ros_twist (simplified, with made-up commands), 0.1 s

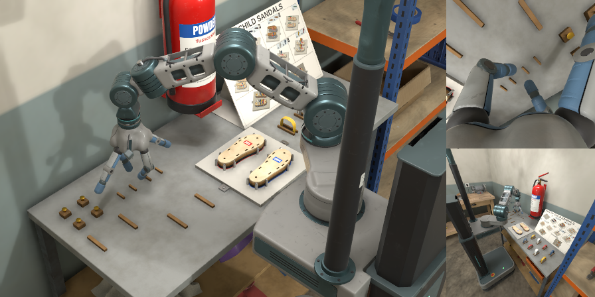R 561 189 94, -1 0 -100, 100 2 -1, 28, tips 0 -23 157, 124 0 138, 0 23 158, -124 0 138. Base. Camera -504 1022 1263, 52 -58 -63, -74 -67 0

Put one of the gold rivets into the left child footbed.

twist: {linear: {x: 0.141, y: 0.188, z: -0.018}, angular: {x: 0.00, y: 0.00, z: 0.00}}
gripper: {position: 0.027}
thumb: {thumb_x: 0.000, thumb_y: 0.000, thumb_z: 0.000}
index: {index_x: 0.000, index_y: 0.000, index_z: 0.000}
middle: {middle_x: 0.000, middle_y: 0.000, middle_z: 0.000}
ring: {ring_x: 0.000, ring_y: 0.000, ring_z: 0.000}
cmd_vel: {linear: {x: 0.000, y: 0.000}, angular: {z: 0.00}}
